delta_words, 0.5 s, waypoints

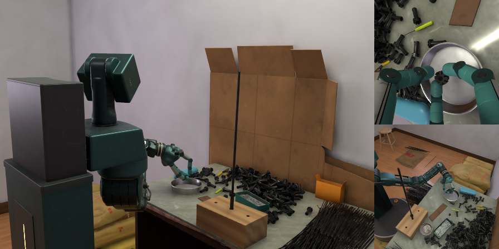R 9 507 1466, 63 77 13, -75 64 -15, 17, tips 0 -13 149, 16 9 152, -16 9 152. Camera 1303, 0 19 98, 100 -2 0

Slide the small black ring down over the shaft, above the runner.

R left 69 up 33 near 89 tipaway 0 close 15t500500500i491494496m509495496
